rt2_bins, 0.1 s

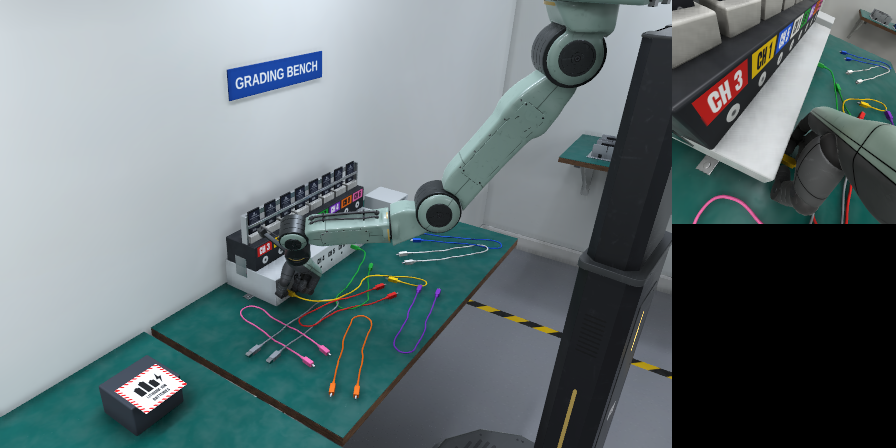R 603 281 22, 22 29 -93, 8 -96 -28, 10, tips 21 36 128, 23 77 130, 8 53 84, -13 50 75. Base. Camera -300 1133 860, 58 -68 -45, -75 -66 2

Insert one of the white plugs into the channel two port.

0 124 125 132 128 128 128 229 128 128 128 128 128 128 128 128 128 128 128 128 128 128 128
